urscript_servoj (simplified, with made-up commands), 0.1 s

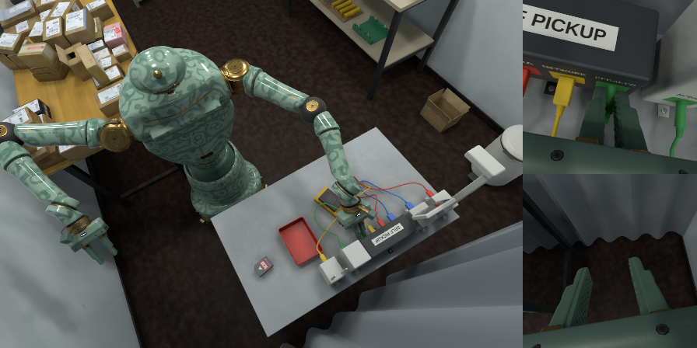R joints 50 121 -52 133 83 -24 -143, 445 -443 178, 74 9 -67, 13 -99 0, 40. L joints 101 36 -107 52 -107 44 13, 777 357 49, 62 1 -78, 1 -100 0, 10. Torso joints 227. Base. Camera 886 26 1104, -43 12 -90, 47 88 -11
right: servoj([0.8764, 2.1125, -0.9064, 2.3281, 1.4453, -0.4140, -2.4960])
right: rq_move(162)
left: servoj([1.7564, 0.6205, -1.8651, 0.9019, -1.8736, 0.7748, 0.2333])
left: rq_move(231)
set_torso([0.227])
set_base([0.000, 0.000, 0.0000])

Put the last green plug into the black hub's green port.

right: servoj([0.8761, 2.1117, -0.9058, 2.3277, 1.4451, -0.4148, -2.4954])
left: servoj([1.7571, 0.6221, -1.8660, 0.9052, -1.8747, 0.7756, 0.2349])
left: rq_move(166)
set_base([0.000, 0.000, -0.0001])
